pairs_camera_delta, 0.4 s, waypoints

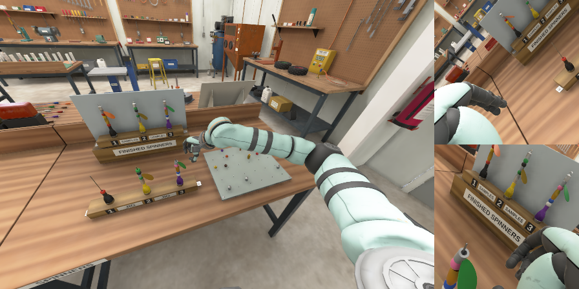R -112 48 555, -36 79 49, -58 -60 55, 14, tips 14 20 90, 14 58 91, 6 37 62. L -469 162 130, -5 77 63, 34 61 -72, 81, tips 13 10 103, 18 -89 104, 3 -90 105. Base. Head -20 32. Camera 549, 5 -77 -63

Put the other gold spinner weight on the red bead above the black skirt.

R: position x=+122 y=-5 z=+83 rotation rx=-3.1 ry=+6.6 rz=+7.2 grip=+1 thumb thumb_x=+0 thumb_y=+0 thumb_z=+0 index index_x=+0 index_y=+0 index_z=+0 middle middle_x=+0 middle_y=+0 middle_z=+0 | L: position x=+1 y=+0 z=+0 rotation rx=+0.0 ry=+0.0 rz=+0.0 | base forward=+0 left=+0 turn_left=+0.0
